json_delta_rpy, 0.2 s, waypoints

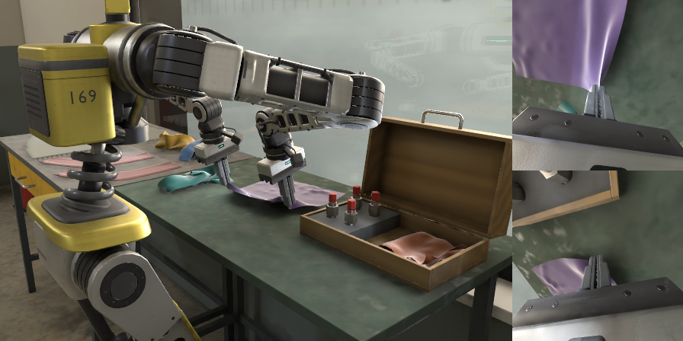R 405 -71 808, 24 -1 -97, -97 0 -24, 2. L 378 161 808, 23 0 -97, -97 0 -23, 2. Base. Camera -343 -896 1207, 59 76 -28, 78 -62 -1

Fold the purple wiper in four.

{"right": {"position": {"x": -25.5, "y": -3.9, "z": -2.2}, "rotation": {"roll": -0.1, "pitch": 0.8, "yaw": -0.1}, "grip": 0.00}, "left": {"position": {"x": -22.4, "y": -3.5, "z": -2.0}, "rotation": {"roll": 0.4, "pitch": 0.8, "yaw": 0.0}, "grip": 0.00}, "base": {"forward": -0.1, "left": 0.0, "turn_left": 0.0}}
